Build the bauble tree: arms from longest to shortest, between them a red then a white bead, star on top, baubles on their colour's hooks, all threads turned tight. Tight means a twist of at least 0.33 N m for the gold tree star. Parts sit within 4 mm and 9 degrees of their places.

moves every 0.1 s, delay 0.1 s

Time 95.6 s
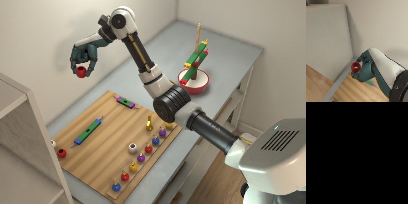C544 R435666456478579442406500535018t515523624i515569625m507545563r490543556l478542551e510678428

B501493487
B502485473
B502477459
B502469447
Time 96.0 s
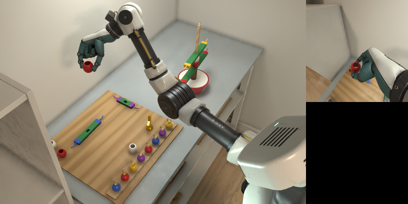C544 R445666470475579444409500541018t515523624i515569625m507545563r490543556l478542551e518678438

B502464436
B502460428
B502458424
B502456422
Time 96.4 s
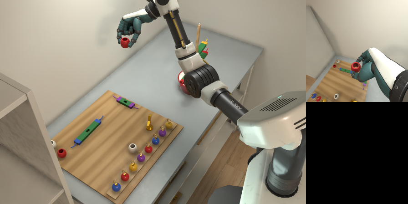C544 R480666509464579450419500559018t515523624i515569625m507545563r490543556l478542551e545678462

B501457424
B501460429
Rt500518496 B502464436
B502470445
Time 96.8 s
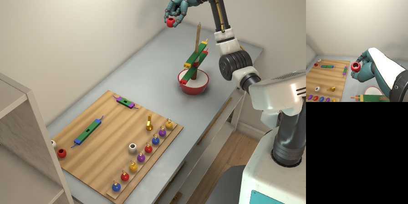C544 R524666540454579459433500574018t515523624i515569625m507545563r490543556l478542551e577678481

B502477457
B501484471
B501492486
hold
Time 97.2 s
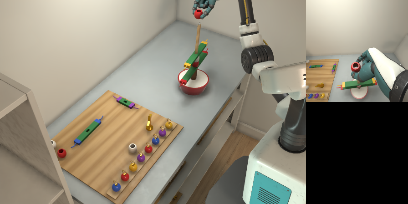C544 R545666551450579463440500580018t514523624i515568625m507545563r490543556l478542551e592678487

hold
hold
hold
hold
